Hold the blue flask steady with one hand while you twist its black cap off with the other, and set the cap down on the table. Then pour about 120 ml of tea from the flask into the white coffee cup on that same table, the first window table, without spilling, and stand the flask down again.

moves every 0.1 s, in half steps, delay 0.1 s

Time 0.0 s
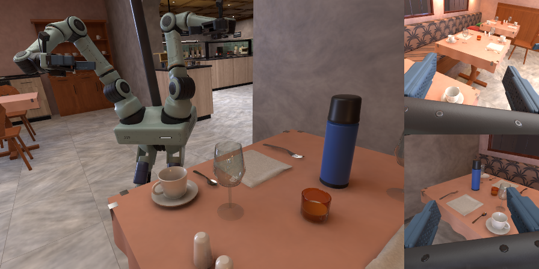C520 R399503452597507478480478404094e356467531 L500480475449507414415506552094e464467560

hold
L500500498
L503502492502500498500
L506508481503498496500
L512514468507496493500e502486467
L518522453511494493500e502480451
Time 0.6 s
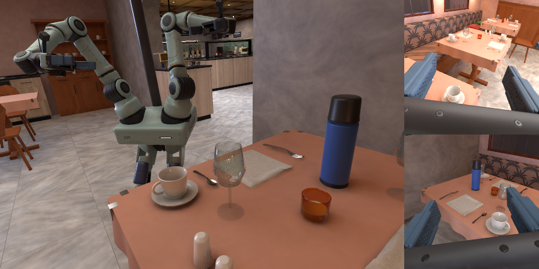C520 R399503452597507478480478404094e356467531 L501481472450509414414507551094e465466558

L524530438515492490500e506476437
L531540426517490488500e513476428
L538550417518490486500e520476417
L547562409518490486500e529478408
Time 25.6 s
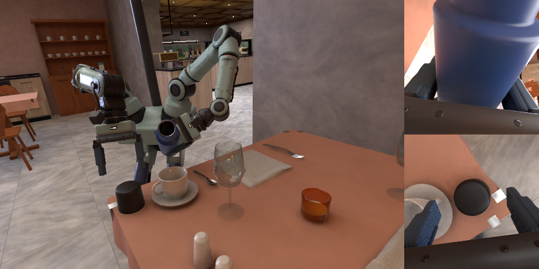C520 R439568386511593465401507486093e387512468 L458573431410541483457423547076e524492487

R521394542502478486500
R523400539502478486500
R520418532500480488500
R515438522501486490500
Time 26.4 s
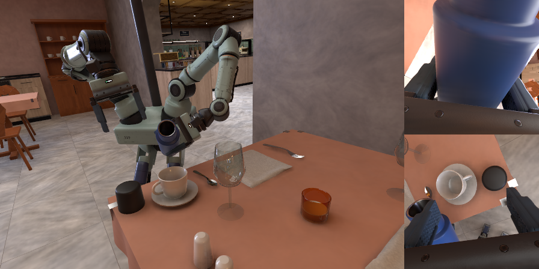C520 R444543396529591469407519468093e382504472 L458573431410541483457423547076e524492487

hold
hold
L501502504506500501500
L499508506515500504500
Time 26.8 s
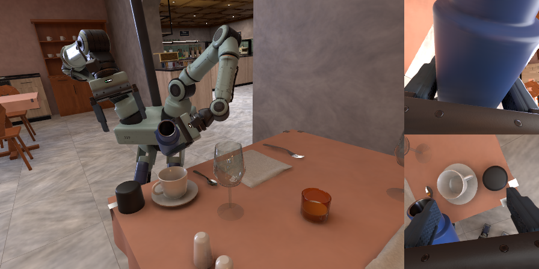C520 R444543396529591469407519468093e382504472 L458573431410541483457423547076e524492487

L497516510525500505500
L497524510535500508500
L499528510541500507500
L499530508543500507500
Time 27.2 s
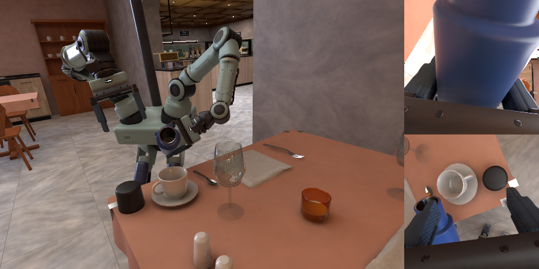C520 R444543396529591469407519468093e382504472 L457576432409540490460415534076e524496483

L499522504541500507500
L498506502537500505500
L500490498531500506500
L502478498525500503500
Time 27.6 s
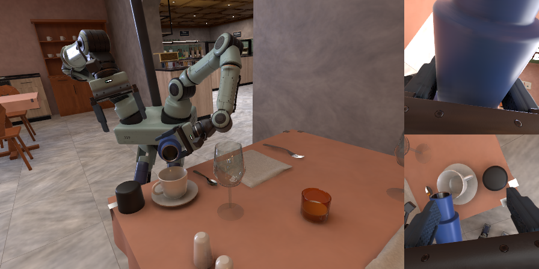C520 R444543395529591469407519468093e382504472 L457579433407537500463408511076e524500479

L500476498521500503500
L500476498516498502500
L500482498512500502500
L502484498510500503500
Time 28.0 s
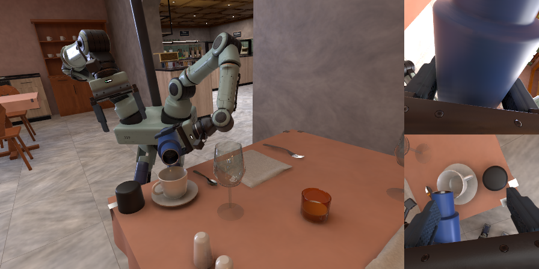C520 R444543395529591469407519468093e382504472 L457576432406535504465406500076e522498478

L502488498508500503500
L500490498506500501500
L500492498504500501500
hold
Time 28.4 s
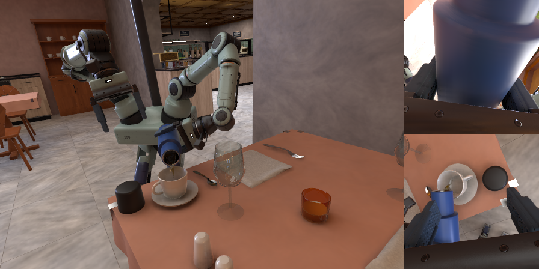C520 R444543396529591469407519468093e382504472 L457574432406534505466406497076e522498478

L500496500
L500496500502500500500
hold
hold
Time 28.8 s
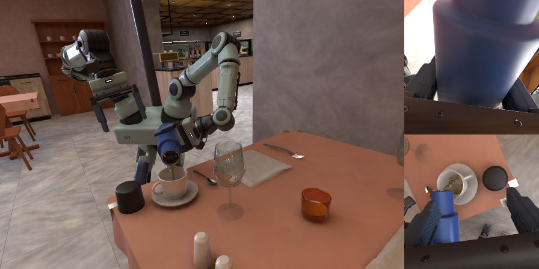C520 R444543395529591469407519468093e382504472 L457574432406534506466406496076e521498478

hold
hold
hold
L500496500
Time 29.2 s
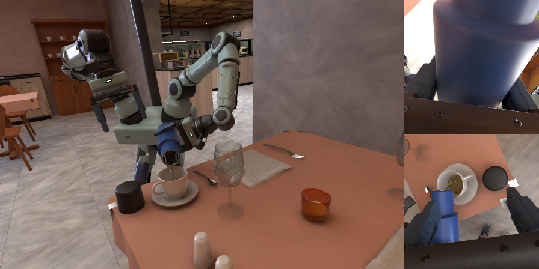C520 R444543396529591469407519468093e382504472 L458574432406534506466406495076e521498478

L500496500502500502500
L500494500
hold
L500496500502500500500
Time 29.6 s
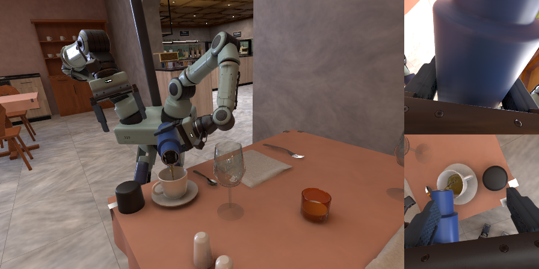C520 R444543395529591469407519468093e382504472 L457573432406533506467406495076e521498478

hold
hold
hold
hold
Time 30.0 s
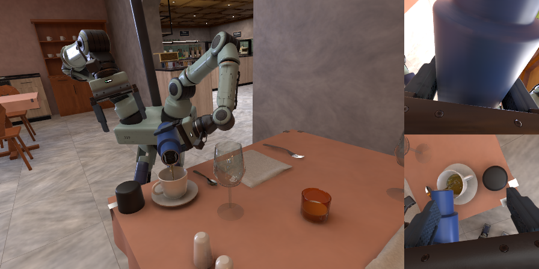C520 R444543396529591469407519468093e382504472 L457573432406533506466406494076e521498478

L500496500502500500500
L500494500504500501500
L500492500504500501500
L502492500504500501500
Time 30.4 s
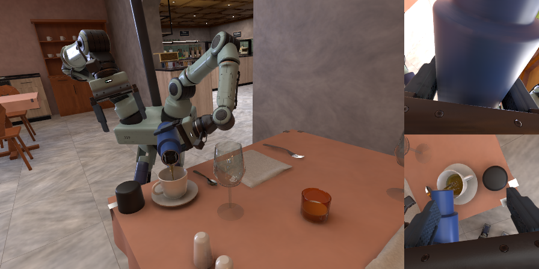C520 R444543396529591469407519468093e382504472 L457573432406533507467406492076e521498478

L502492500504500501500
hold
L500496500502500500500
hold
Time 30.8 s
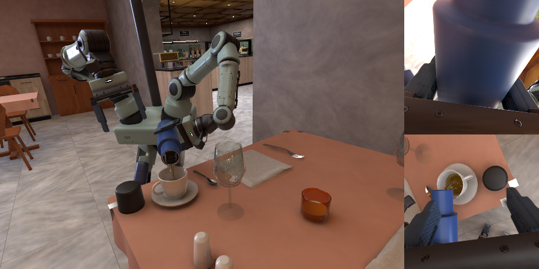C520 R444543396529591469407519468093e382504472 L458572432406532508467406491076e521498478

hold
hold
L500506500496500499500
L500514500488500498500
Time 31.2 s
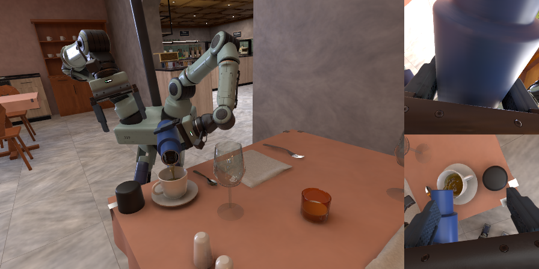C520 R444543396529591469407519468093e382504472 L458572432406532508467406490076e521498478

L500526502477500497500
L500530502467500494500
L500526502461500493500e516502516
L502516502457500491500
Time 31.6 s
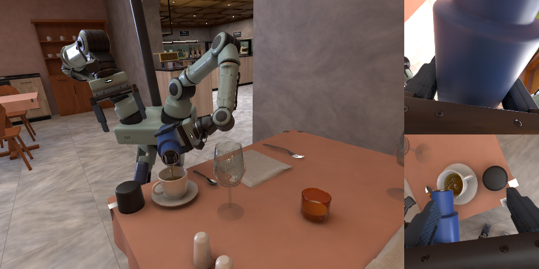C520 R444543395529591469407519468093e382504472 L457576432407535503465407504076e523499479

L510502499457498491500
L521490493458496489500
L548480484464490484500
L575474474469482482500
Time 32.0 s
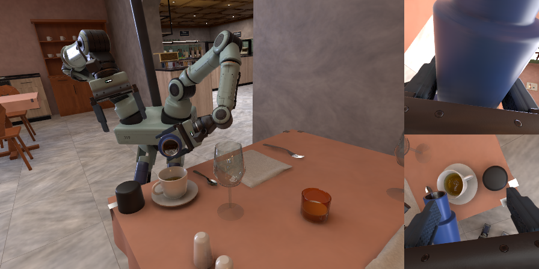C520 R444543396529591469407519468093e382504472 L460577431409540491459413528076e524495484

L602472465473476479500
L618470461475472479500
L628472458477472477500
L632474457477470477500e497472537
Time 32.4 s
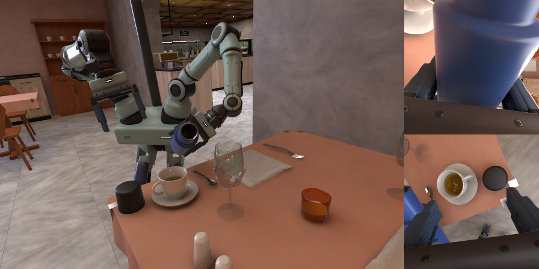C520 R444543396529591469407519468093e382504472 L480572424419549468442426535076e522486492

L633478455477470477500
L634480457475470477500
L636486457475470475500
L636488459475470475500
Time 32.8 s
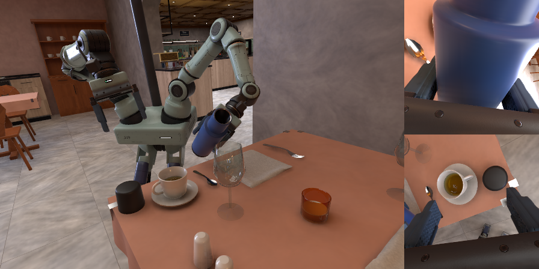C520 R444543395529591469407519468093e382504472 L504568416434553447426441533076e523484497

L636490459477470477500
L636492461477470477500
L638494460477470477500e532524514
L638496460475470475500
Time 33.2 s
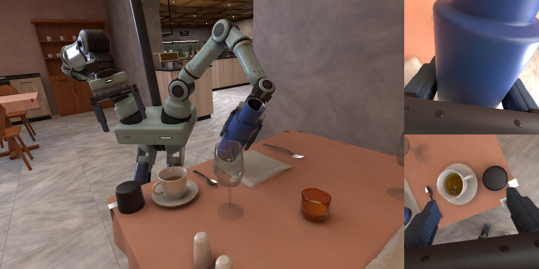C520 R444543395529591469407519468093e382504472 L527567409453552429413458526076e526486499

L638496460475470475500
L636494461475470475500
L636494461477470477500
L636492461475470477500
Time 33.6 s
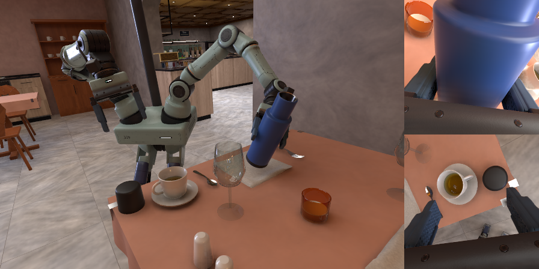C520 R444543395529591469407519468093e382504472 L552567402475546415404475515076e533493500

L636490461475470477500
L636490461475470475500
L634488461475470475500
L628492464477472477500e540582497
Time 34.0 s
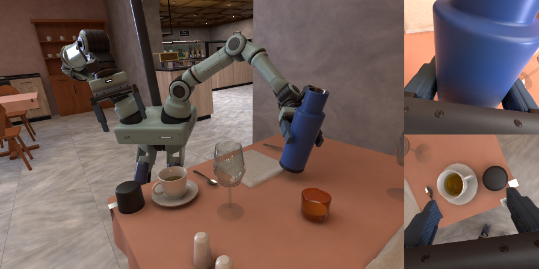C520 R444543396529591469407519468093e382504472 L573566396494536407401489502076e540504500

L607506470479476480500e538586495
L582522478484482486500e529582492
L549538486489488491500e519566490
L523542491
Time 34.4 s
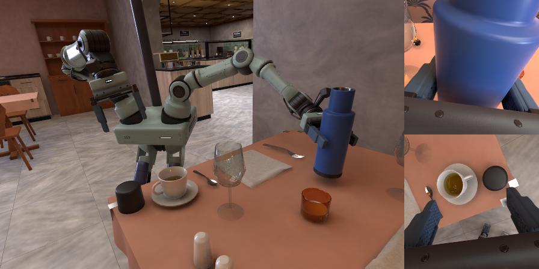C520 R444543396529591469407519468093e382504472 L591568391510525404401500489076e545518499

L505534495
L498522498
hold
hold
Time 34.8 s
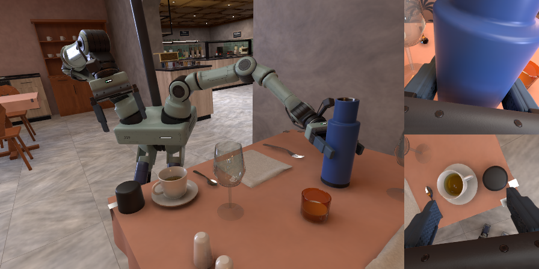C520 R444543395529591469407519468093e382504472 L593574390512523403401500487076e546523498

L498502500
hold
hold
hold
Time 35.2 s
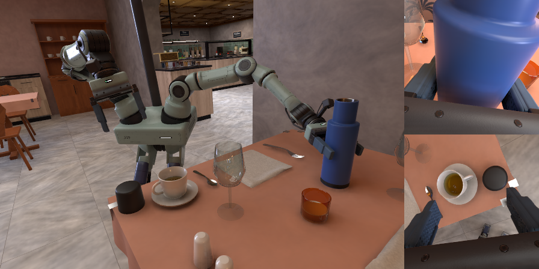C520 R444543396529591469407519468093e382504472 L593574390512523403401500487076e546523498

hold
hold
hold
L500498500
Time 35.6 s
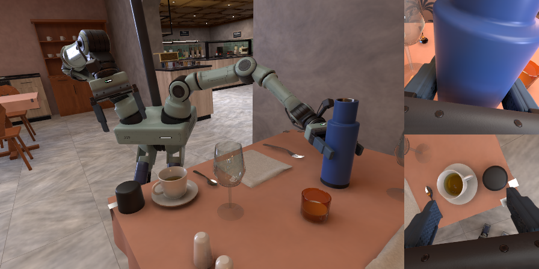C520 R444543396529591469407519468093e382504472 L593574390512523403401500487076e546523498

hold
hold
hold
hold
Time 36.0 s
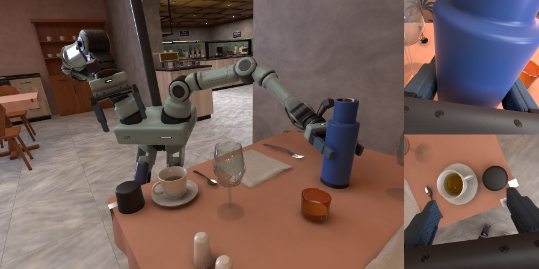C520 R444543396529591469407519468093e382504472 L593574390512523403401500488076e546523498

hold
hold
hold
L500500500500500500510
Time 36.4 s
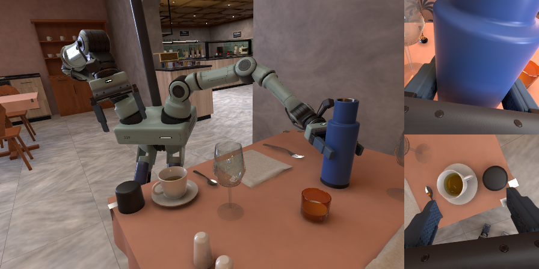C520 R444543396529591469407519468093e382504472 L593574390512523403401500488076e546522498

hold
L500502502500500500507
L498502514
L496500531
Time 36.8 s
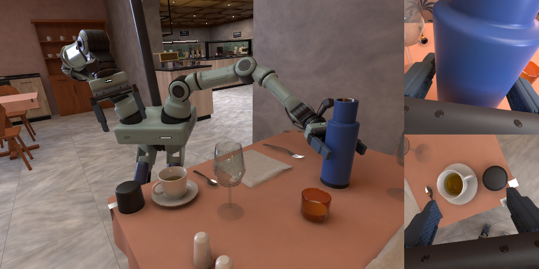C520 R444543396529591469407519468093e382504472 L593573390512523403401500488093e546522499

L492492562
L488484592502500500500
L486470611508500501500
L484458613514500502500
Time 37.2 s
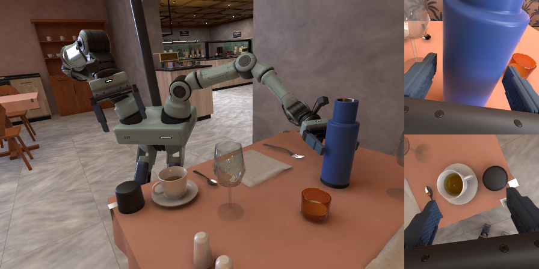C520 R444543396529591469407519468093e382504472 L591571404513524404401500487093e546513509

L486454595516500502500
L489460570516502502500
L493474541512502502500
L499488520
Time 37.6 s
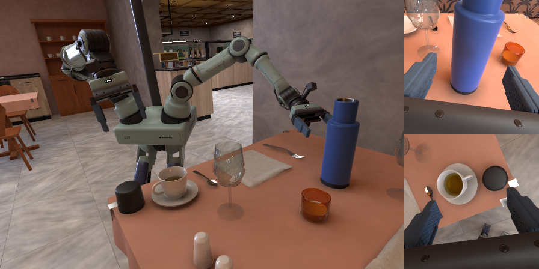C520 R444543396529591469407519468093e382504472 L589565417512532406401500487093e540498514

hold
hold
hold
hold
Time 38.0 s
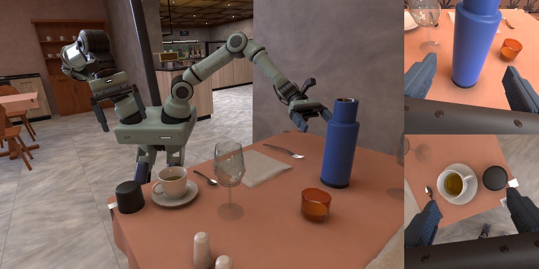C520 R444543396529591469407519468093e382504472 L589564419512534407401500487093e540497514

hold
hold
hold
hold
